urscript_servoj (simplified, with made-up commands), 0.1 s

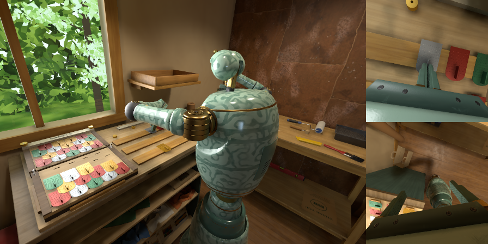R joints 153 91 -116 121 -136 149 -147, 337 -431 240, 0 1 -100, -86 -50 -1, 110. L joints 97 19 -101 88 -138 86 50, 589 63 48, 37 1 -93, 0 -100 -1, 3. Torso joints 287. Base. Camera -266 687 567, 62 -68 -40, -72 -69 6
right: servoj([2.6784, 1.5808, -2.0317, 2.1132, -2.3786, 2.6032, -2.5742])
right: rq_move(0)
left: servoj([1.6972, 0.3286, -1.7542, 1.5282, -2.4096, 1.4954, 0.8692])
left: rq_move(247)
set_torso([0.287])
set_base([0.000, 0.000, 0.0000])

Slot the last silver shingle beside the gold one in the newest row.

left: rq_move(255)
set_base([0.000, 0.000, 0.0002])
